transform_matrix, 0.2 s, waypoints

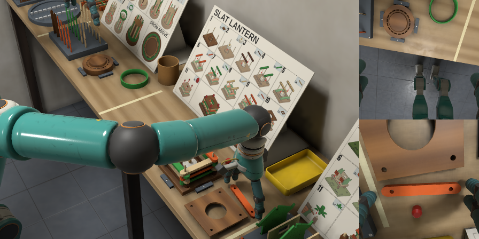R 531 -541 31, 0 1 -100, 24 97 1, 114, tips 0 -65 148, 12 66 149, -12 66 149. L 509 129 263, 0 0 -100, 0 -100 0, 126, tips 0 75 145, 12 -74 147, -12 -74 147. Base. Camera -110 -1078 953, 49 60 -64, 77 -63 0
right matrix: -0.970 0.244 0.003 0.531 0.244 0.970 0.009 -0.541 -0.001 0.010 -1.000 0.031; gripper: 0.114; thumb: 0.000 -0.065 0.148; index: 0.012 0.066 0.149; middle: -0.012 0.066 0.149
left matrix: 1.000 0.000 0.000 0.509 0.000 -1.000 0.000 0.129 0.000 0.000 -1.000 0.263; gripper: 0.126; thumb: 0.000 0.075 0.145; index: 0.012 -0.074 0.147; middle: -0.012 -0.074 0.147
base: 0.000 0.000 0.000

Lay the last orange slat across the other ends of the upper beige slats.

right matrix: -0.970 0.244 0.005 0.531 0.244 0.970 0.009 -0.541 -0.002 0.010 -1.000 0.020; gripper: 0.112; thumb: 0.000 -0.070 0.145; index: 0.012 0.068 0.147; middle: -0.012 0.068 0.147
left matrix: 1.000 0.001 0.000 0.509 0.001 -1.000 0.000 0.130 0.000 0.000 -1.000 0.263
